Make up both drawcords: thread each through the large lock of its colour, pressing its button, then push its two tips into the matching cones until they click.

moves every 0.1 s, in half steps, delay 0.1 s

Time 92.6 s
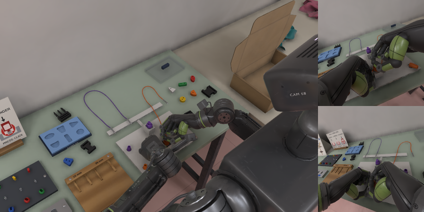C548 R524715402446560441437518576000t518541605i520551607m506545563r490543556l478542551e630717391 L520727399526592530563507423000t518462607i519448609m506457574r490460566l479461560e477694306

Lt500497497i501505497m500500498r500500498l500500498
Lt501495496i502507496m501500497r500500497l501500497
L502500501t501494497m500500497
Lm500500497r500500497l501499497
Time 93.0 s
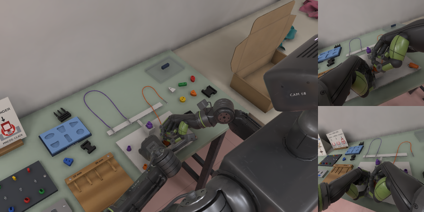C548 R524715402446560441437518576000t518541605i520551607m506545563r490543556l478542551e630717391 L520727399526592530563507423000t518463606i521448608m506457572r490460564l479461557e477694306

Li499507496m500500497r500500497
L503500499i499506496m500500497l500500498
Lt500495498m500500497r500500497l500500498
Lt500497499i500503498m500500497l500500498
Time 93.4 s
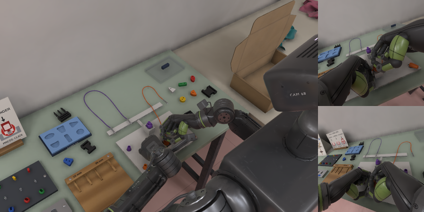C548 R524715402446560441437518576000t518541605i520551607m506545563r490543556l478542551e630717391 L520727400526592530563507423000t518462606i520448608m506457568r491460561l479460555e477694306

Lt500496498i499504497r499499498l500499498
R502502501 Li500505497m500499498r499499498
R502504501 Lt501495497i501506496m500499498l500499499
Lt501494497r500499498l500499499
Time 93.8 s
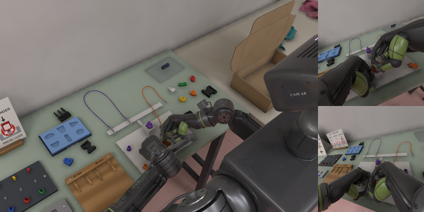C548 R524715402446560441437518576000t518541605i520551607m506545563r490543556l478542551e630717391 L520727399526592530563507423000t518462606i519448608m506456565r490459558l479459552e477694306

L498498499t501493497i502507496m500499498l500499499
L496498498r500499499
L493496495498500504500r500499499
L492496492496500509500t500494497
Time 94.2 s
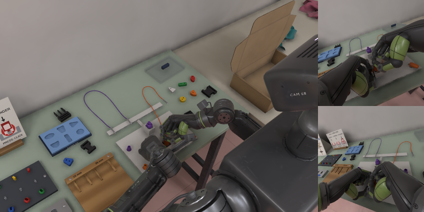C548 R524715402446560441437518576000t518541605i520551607m506545563r490543556l478542551e630717390 L519727399525592529564507423000t518463606i524448609m506455563r490458556l478458551e476693305

L490496489493500512500t501493496r500499499
L484496487492498514500t501495497i496505496
L480496485491498516500t501497498i496503497m500500501r500500501
L482496486491498516500t502497499i498503498m500501502l500501501
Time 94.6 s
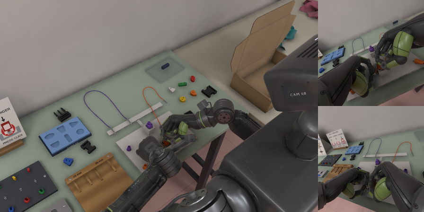C548 R524715402446560441437518576000t518541605i520551607m506545563r490543556l478542551e630717390 L516727396518595525564508423000t517462606i522449608m506455562r490457556l478458551e475693306

L484496487491498516500r500501502
L487498490493500512500m500500502l501501501
L491498492494500508500
L493498495495500507500t501496498
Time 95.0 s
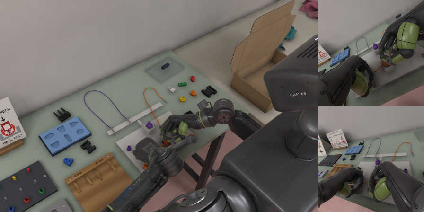C548 R524715402446560441437518576000t518541605i520551607m506545563r490543556l478542551e630717390 L512726393507598519563510423000t518463607i520449608m506456564r490458558l478459552e475692307

L497498497498500504500
hold
Lm500500499r500499499
Ll500499500
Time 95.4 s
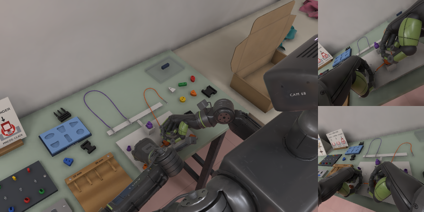C548 R524715402446560441437518576000t518541605i520551607m506545563r490543556l478542551e630717390 L511726392504598517563511423000t518463606i520449608m506455565r490458558l479459552e474692307

Lt500497498i500503498
Lt500499500i500501500m500500501r500501500l500501500
Lt500501500i500499500m500500501l500501500
Lt500504500i500496500
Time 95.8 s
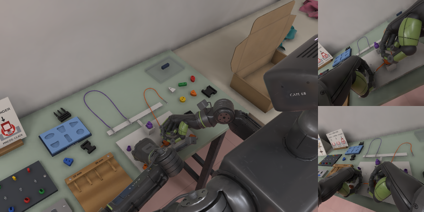C548 R524715402446560441437518576000t518541605i520551607m506545563r490543556l478542551e630717390 L511726392505598517563511423000t518463607i519448608m506455565r490458558l478460552e474692307

Lt500506500i499493500r500500501
Lt500506501i499490500m500500502r500501504l501501503
Lt500503500m500500506l500501503
Lm500500506
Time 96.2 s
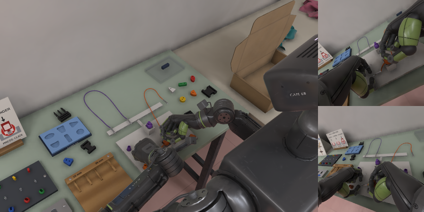C548 R524715402446560441437518576000t518541605i520551607m506545563r490543556l478542551e630717390 L511726392505598517563511423006t518469607i518440608m506455567r490459560l479460554e474692307

Lm500501505r500500502l500500502
L502498501m500501504r500500502
L502496501i499500500l501500502
L500490500r500500502
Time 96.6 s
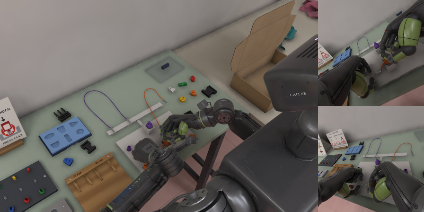C548 R524715402446560441437518576000t518541605i520551607m506545563r490543556l478542551e630717390 L511726392505598517563511423007t518469607i518437608m506457574r490460563l478461557e475692307

L502488501501500498500l500500502
L508486506507500490500r500500502
L514486513515502480500l500500502e493492482
L516488513517504477500
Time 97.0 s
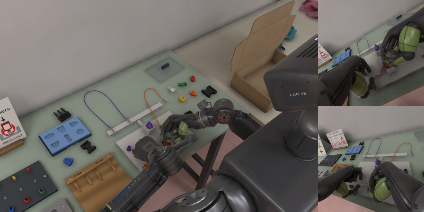C548 R524715402446560441437518576000t518541605i520551607m506545563r490543556l478542551e630717390 L512724394510597521563510423007t518469606i518437608m506457574r491460565l478461559e474691307

L515488511516504479500
L514490508512502483500
L508494506507500490500
L506498502504500495500
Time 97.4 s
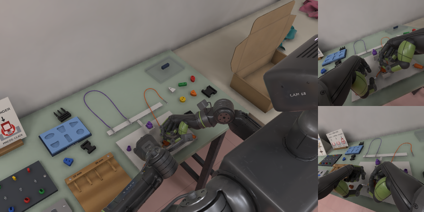C548 R524715402446560441437518576000t518541605i520551607m506545563r490543556l478542551e630717390 L516722396524592530563509423007t518469606i518437608m506457574r490460565l479461560e473690302

L502498501
hold
hold
L503498503505502493500
L507498505513502486500
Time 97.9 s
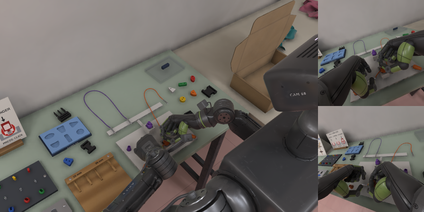C548 R524715402446560441437518576000t518541605i520551607m506545563r490543556l478542551e630717390 L516721397526591532563509423007t518469606i518437608m506457574r490460565l479461560e473690301

L508500506518502479500
L510500507519502476500
L510500507519502476500
L512502507517502481500
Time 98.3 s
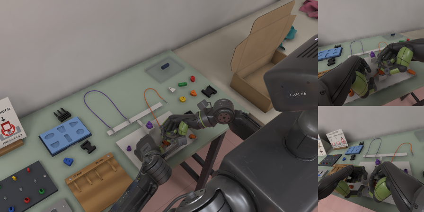C548 R524715402446560441437518576000t518541605i520551607m506545563r490543556l478542551e630717390 L518721398538583541563509423007t518469606i518437608m506457574r490460565l479461560e474690295

L509506508509502489500
L508508508
L507504505501500498500
L504502502
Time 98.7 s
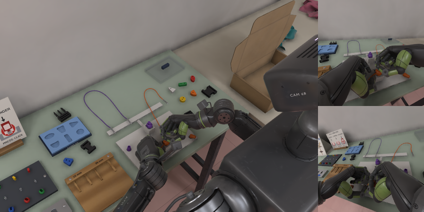C548 R524715402446560441437518576000t518541605i520551607m506545563r490543556l478542551e630717390 L520722400547575547563509423007t518469606i518437608m506457574r490460565l479461560e476692292

hold
hold
Lt500495500i501505500
hold
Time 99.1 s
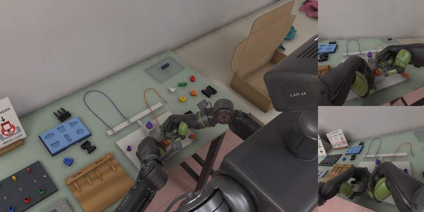C548 R524715402446560441437518576000t518541605i520551607m506545563r490543556l478542551e630717390 L521723400547575547563509423007t518469606i518437608m506457574r490460565l479461560e477692292

Li501506500
Li501506500
Lt500499500i500506500
Lt500499500i500505499
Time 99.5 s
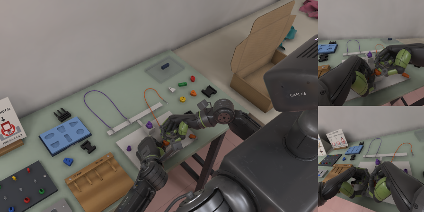C548 R524715402446560441437518576000t518541605i520551607m506545563r490543556l478542551e630717390 L521723400547575547563509423000t518464607i519446609m506457574r490460565l479461560e477692292

Lt500497500i501505499
Lt500497500i501505499
Lt500496500i501504499
Lt500495499
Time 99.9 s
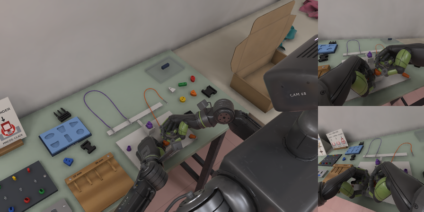C548 R524715402446560441437518576000t518541605i520551607m506545563r490543556l478542551e630717390 L521723400547575547563509423000t518462607i520450609m506457574r490460565l479461560e477692292

Lt500499498i500502498
Lt500496497i500505496m500500499l500500499
Lt500493496i501507495m500500497r500500497l500500497
Lt501491495i502508494l501500497
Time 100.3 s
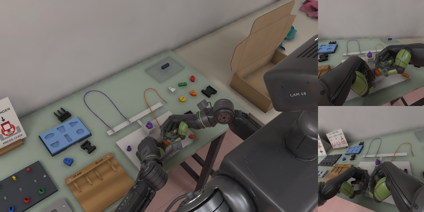C548 R524715402446560441437518576000t518541605i520551607m506545563r490543556l478542551e630717390 L521723400547575547563509423000t518462607i519450608m506457574r490460565l478461559e477692292

Lm500500497r500500497
Lm500500497r499500497l501499498
Li502508495m500500497l501500498
Lm500500497r500500497l500500498
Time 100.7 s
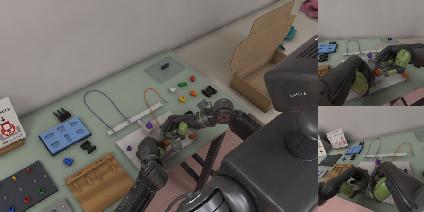C548 R524715402446560441437518576000t518541605i520551607m506545563r490543556l478542551e630717390 L521723400547575547563509423000t518462607i519450608m507456570r490460561l479460556e477692292

Lm500500497r500499497l500500498
L500498500m500500497l500500498
L498496499m500500497r500499498l500499498
L497494497499500502500m500500497r500499498l500499498
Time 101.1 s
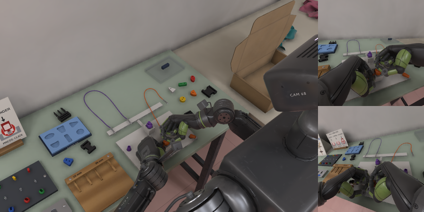C548 R524715402446560441437518576000t518541605i520551607m506545563r490543556l478542551e630717390 L520722400547575547563509423000t518462607i519450608m507456565r490459558l479460553e476692292

L494490493494500508500m500499498
L491486492487498514500r500499499l500499499e483484519
L489482491482498521500m500499499r499499499
L487480490480500526500
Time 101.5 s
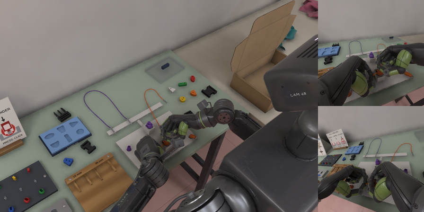C548 R524715402446560441437518576000t518541605i520551607m506545563r490543556l478542551e630717390 L518720398540581542563509423000t518462607i519450608m507455563r490458556l478459551e474690293

L488478488480508526500
L490476489482514527500
L491476492484518526500
L492474492485520524500
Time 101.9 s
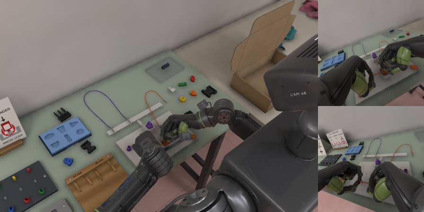C548 R524715402446560441437518576000t518541605i520551607m506545563r490543556l478542551e630716390 L515716395525593528556510418000t518462607i519450608m507455563r489457556l478458551e470686301

L490474493484522521500
L492474494484524521500
L492476492486524522500
L493476491486524522500
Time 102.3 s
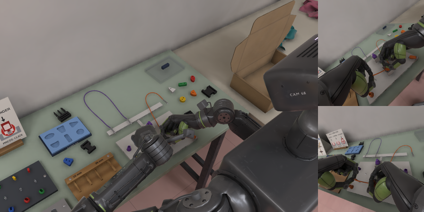C548 R524715402446560441437518576000t518541605i520551607m506545563r490543556l478542551e630716390 L512710393511599512537508407000t518462607i519450608m507455563r489457556l478458551e465678308

L494478489489524521500
L494482484491526520500e484466506
L494488478492528518500
L496492474495528517500
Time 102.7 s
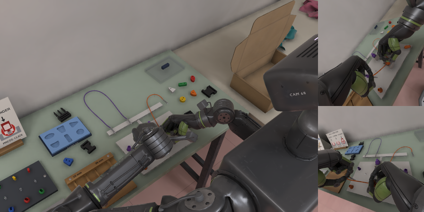C548 R524715402446560441437518576000t518541605i520551607m506545563r490543556l478542551e630717390 L510707390498600505520505402000t518462607i519450608m507455563r489457556l478458551e462673310

L496496474498528514500
L498498475499526513500
L498498480499518508500
L499498487499512506500
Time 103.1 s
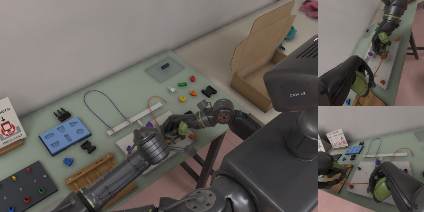C548 R524715402446560441437518576000t518541605i520551607m506545563r490543556l478542551e630717391 L508706384488599504498504400000t518462607i519450608m507455563r489457556l478458551e460667303

hold
hold
L500498500
hold
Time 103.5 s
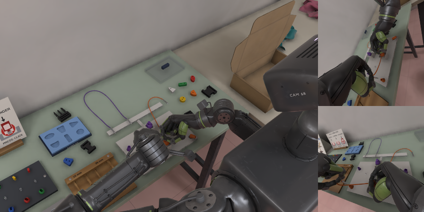C548 R524715402446560441437518576000t518541605i520551607m506545563r490543556l478542551e630717391 L508706383487599504496504400000t518462607i519450608m507455563r489457556l478458551e460667302

hold
hold
hold
hold
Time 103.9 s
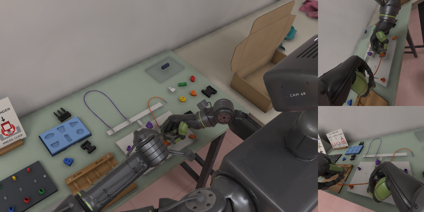C548 R524715402446560441437518576000t518541605i520551607m506545563r490543556l478542551e630717391 L508706383487599504496504400000t518462607i519450608m507455563r489457556l478458551e460667302

L502504501
L503508499
L501510498
L501508498
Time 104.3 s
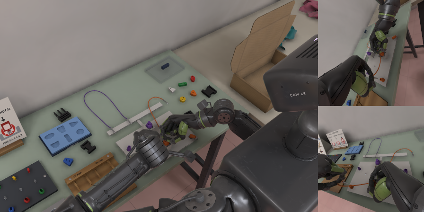C548 R524715402446560441437518576000t518541605i520551607m506545563r490543556l478542551e630717390 L508707383487599504496504400000t518462607i519450608m507455563r489457556l478458551e460667302

L500508500
L502508501
L502510501
L502510501
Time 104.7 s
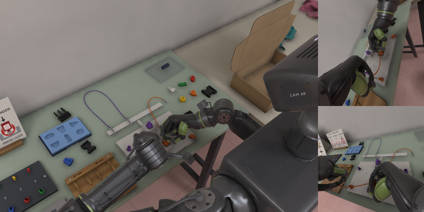C548 R524715402446560441437518576000t518541605i520551607m506545563r490543556l478542551e630717390 L508710383487599504496504400000t518462607i519450608m507455563r489457556l478458551e460668301

L500512500
L502516501
L502518501
L502516501
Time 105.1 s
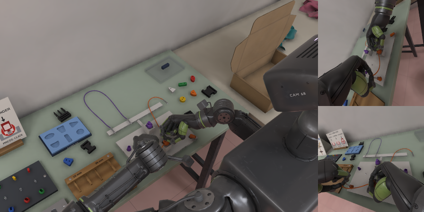C548 R524715402446560441437518576000t518541605i520551607m506545563r490543556l478542551e630717390 L508714383487599504496504400000t518462607i519450608m507455563r489457556l478458551e461670300

hold
L501502498
hold
hold
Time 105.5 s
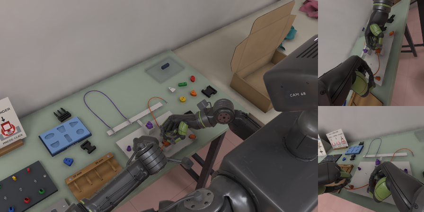C548 R524715402446560441437518576000t518541605i520551607m506545563r490543556l478542551e630717390 L508715383487599504496504400000t518462607i519450608m507455563r489457556l478458551e462671300

R502498501 L502498501
R502494501 Lt500495497i501503497m500500502r500501502l500500501
R503490499 Lt500501499i500495499m500501505r500501503l501502505
R503488499 Lt500506500i499489500m500503508r501502508
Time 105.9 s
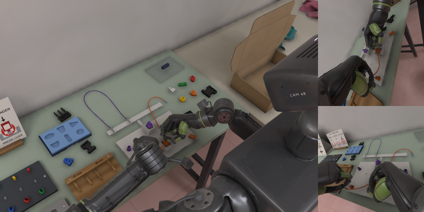C548 R524715402446561441437518576000t518541605i520551607m506545563r490543556l478542551e630717391 L508715383487599504496504400000t518462607i519449608m507455564r490458557l478459552e462671300

R500484500 Lt500507500i498489500m499501509r500501505l501502506
R503480503
R513470515502498501500 L502496501m500499503r500500502l500500502
R522462529506494501500 Lr500500502l500500501
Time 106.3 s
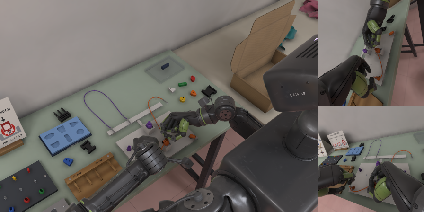C548 R524711402446560441437518576000t518541605i520551607m506545563r490543556l478542551e629717392 L508715383487599504496504400006t518468606i518437608m506457573r490459563l479461558e462671300

R518472545513484499500 Li500501500r500500502
R507488553519476497500t500504498i500495497m500500499r500501498l500500499 Lr500500502
R499498556523474497500t500501500i500499499m500499500r500500499l501500500
R496502555523474497500t501500500m500499502r500499502l501499502
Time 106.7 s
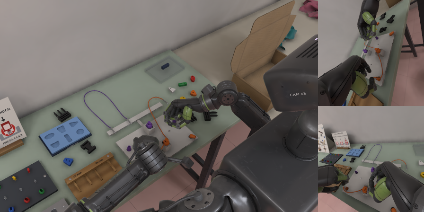C548 R527707414456569443426509567000t517541605i519551608m507545562r490544555l478542551e629711408 L508715383487599504496504400006t518468606i518438608m506457574r490460566l478461559e462671300

R495504552523474497500t501500500m500499504r500498503l501499503
R496504550525474498500r500499503
R495504552525474498500m500500503r500499502l500499502
R495502552523474497500 L501496498
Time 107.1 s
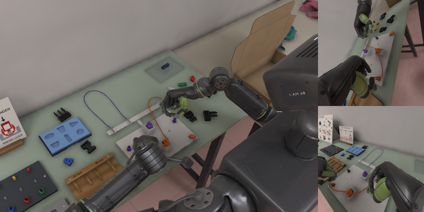C548 R526709425468579448415501553000t518540606i520551608m507544566r490542559l479541553e627706417 L508715383487599504496504400006t518468606i518438608m506457574r490460566l478461559e462671300

R496502550523474497500r500500501
R498504549523474497500r500500501
R497504551525474498500
R496504550525474498500 L503498499
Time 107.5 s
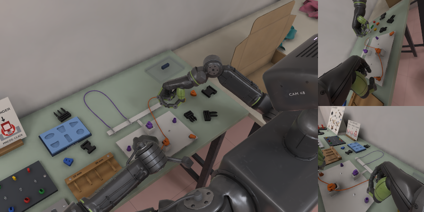C548 R525711438481589458405495532000t518540606i520551608m507544568r490541560l478540554e623698428 L508714383487599504496504400006t518468606i518438608m506457574r490460566l478461559e461670300

R496504550523474497500
R496504550523472497500
R496504549525472498500 L501496498
R496504549525474498500
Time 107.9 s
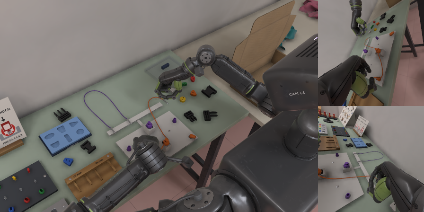C548 R525712449489595470401493513000t518540606i520551608m507544568r490541560l478540554e619693432 L508714383487599504496504400006t518468606i518438608m506457574r490460566l478461559e462670300

R496504549525474498500
R496504549523474497500
R498504545522476499500
R499504539520478498500
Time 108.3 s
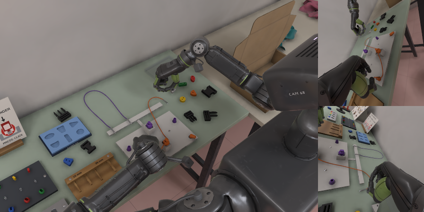C548 R524714462496599488401495489000t518540606i520551608m507544568r490541560l478540554e612686438 L508714383487599504496504400006t518468606i518438608m506457574r490460566l478461559e461670300

R498502530516484498500
R498500519509490500500
R500498509504494500500
R502498501
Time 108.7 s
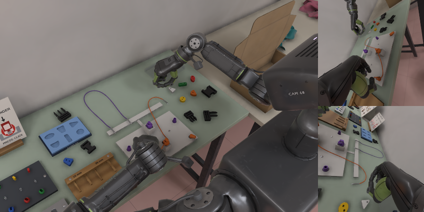C548 R523715467498600495402497480000t518540606i520551608m507544568r490541560l478540554e609684439 L508714383487599504496504400006t518468606i518438608m506457574r490460566l478461559e461670300

hold
hold
L500496500499500497500t500495500i501505500
L498496499499500493500
L496498500500502489500i501505500
